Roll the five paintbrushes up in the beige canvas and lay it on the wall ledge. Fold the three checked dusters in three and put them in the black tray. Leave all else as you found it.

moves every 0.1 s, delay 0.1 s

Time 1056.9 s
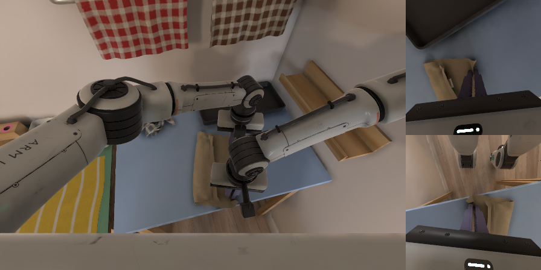C556 R516643288500600502401500512005e581540299 L522643330500600499599500490007e459554296 E500556

hold
R500503500500500500500
L499504500
hold
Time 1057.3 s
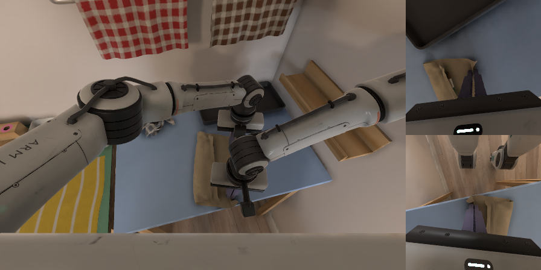C556 R516643288500600501401500512002e581540299 L522643330500600499599500490007e459554296 E500556

hold
L499503500
hold
hold
hold
hold
hold
hold
L499504500
hold
hold
L499503500
hold
hold
hold
hold
hold
hold
L499504500
hold
hold
L499503500
hold
hold
hold
hold
hold
hold
L499504500
hold
hold
L499503500
hold
hold
hold
hold
hold
hold
L499504500
hold
hold
L499503500
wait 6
L499504500
hold
hold
L499503500500500500506
hold
hold
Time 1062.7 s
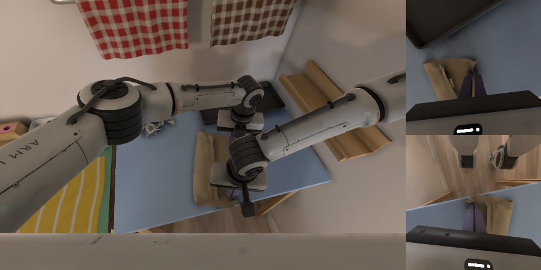C556 R516643288500600501401500512002e581540299 L522643330500600499599499490007e459554296 E500556

hold
hold
hold
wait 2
L500503500500500501494
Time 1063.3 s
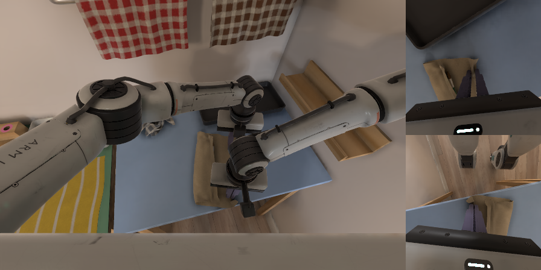C556 R516643288500600501401500512002e581540299 L522643330500600499599499490013e459554296 E500556

L500502500500500501494
L500502499499500500494
hold
L500503500
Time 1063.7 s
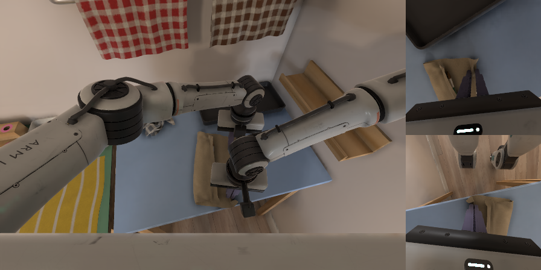C556 R516643288500600501401500512002e581540299 L522643330500600499599500490010e459554295 E500556

L499503500500500500500
hold
L499502500
hold
hold
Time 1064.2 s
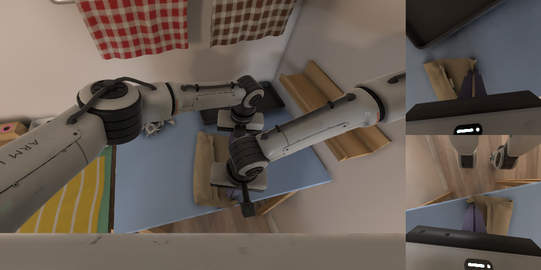C556 R516643288500600501401500512002e581540299 L522643330500600499599500490007e459554296 E500556

L500503500
hold
hold
hold
L499502500
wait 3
L500503500
hold
hold
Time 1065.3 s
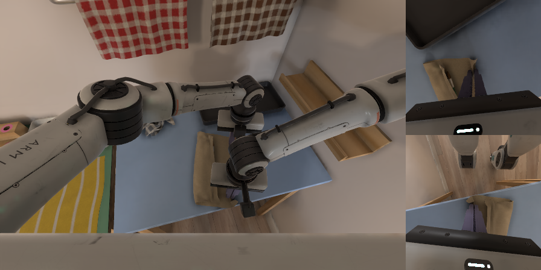C556 R516643288500600501401500512002e581540299 L522643330500600499599500490007e459554296 E500556

hold
hold
hold
L499502500
hold
hold
L500503500
hold
hold
hold
L499502500
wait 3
L500503500
hold
hold
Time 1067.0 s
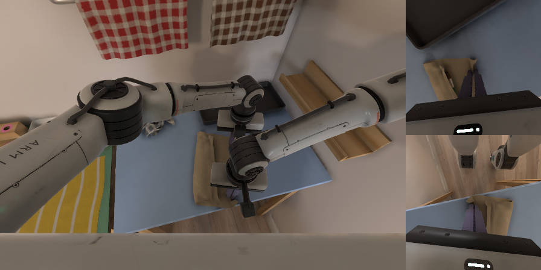C556 R516643288500600501401500512002e581540299 L522643330500600499599500490007e459554296 E500556

L500502500
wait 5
L500503500
hold
L499502500
hold
hold
hold
L500503500
hold
hold
